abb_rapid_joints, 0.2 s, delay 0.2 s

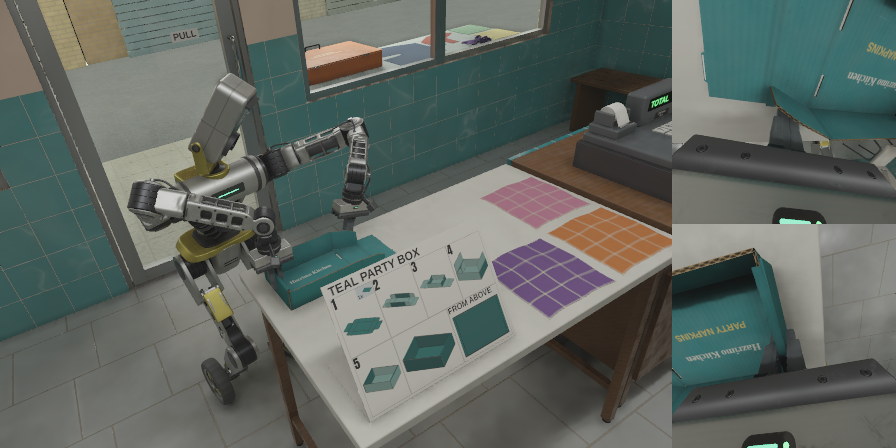R joints 127 14 -128 92 -51 67 65, 451 -65 879, 0 0 -100, -14 -99 0, 8. L joints 118 59 -115 107 116 -78 34, 411 228 877, -4 -25 -97, -15 -95 26, 0. Torso joints 267. Base. Camera 1429 -540 1732, -69 49 -54, 63 77 -10
T_ROB_R: MoveAbsJ [127.5,14.5,-128.2,91.8,-51.3,67.1,64.7], vmax, fine, tool0;
T_ROB_R: g_MoveTo 8.4;
T_ROB_L: MoveAbsJ [118.3,59.0,-114.6,107.1,116.1,-77.7,33.8], vmax, fine, tool0;
T_ROB_L: g_MoveTo 0.0;
Set_torso [266.6];
Set_base [0.0,0.0,0.0];

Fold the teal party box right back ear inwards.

T_ROB_R: MoveAbsJ [127.0,14.5,-128.5,92.1,-51.7,66.4,64.6], vmax, fine, tool0;
T_ROB_R: g_MoveTo 6.0;
T_ROB_L: MoveAbsJ [115.5,52.1,-113.1,100.1,117.3,-76.7,33.3], vmax, fine, tool0;
